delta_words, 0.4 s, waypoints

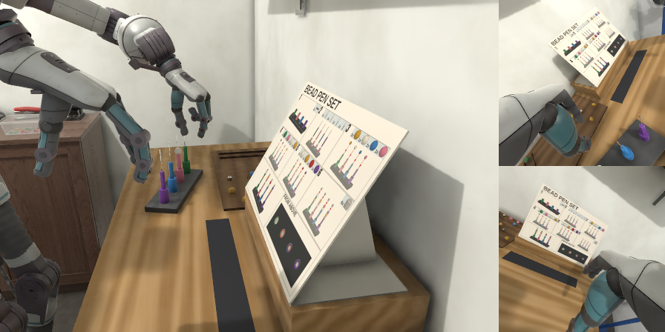R -225 195 498, -1 100 0, 100 1 -1, 119, tips 21 -14 152, 30 130 154, 6 130 155. L -161 291 1018, -1 100 0, -92 0 38, 17, tips 21 -32 154, 23 -85 155, 9 -54 93. Base. Camera 482, 0 37 93, 100 1 0

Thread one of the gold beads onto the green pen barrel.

R up 2 away 1 tipaway 0t500500500i500500500 L right 105 down 121 near 33 ccw 10 tipright 1 close 1t500500500i500500500m500500500 B500500500
